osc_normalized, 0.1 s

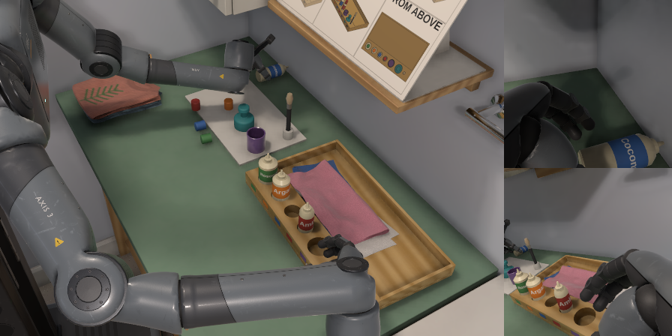R 527 -362 178, -32 70 -64, 87 48 8, 50, tips 16 14 124, 27 80 124, 6 80 125, -16 80 121. L 660 428 38, 56 14 -82, 24 -97 -1, 60, tips 17 -9 124, 27 -85 125, 6 -85 125, -13 -40 67. Camera 261 -930 991, 19 70 -69, 96 -27 -1

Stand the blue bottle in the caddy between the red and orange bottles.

[0.000, 0.000, 0.000, 0.000, 0.000, 0.000, -0.04, 0.000, 0.000, 0.000, 0.000, 0.000, 0.000, 0.000, 0.000, 0.000, 0.000, 0.000, 0.000, 0.014, 0.008, -0.023, 0.000, 0.000, 0.000, -0.24, 0.000, 0.000, 0.000, 0.000, 0.000, 0.000, 0.000, 0.000, 0.000, 0.000, 0.000, 0.000]
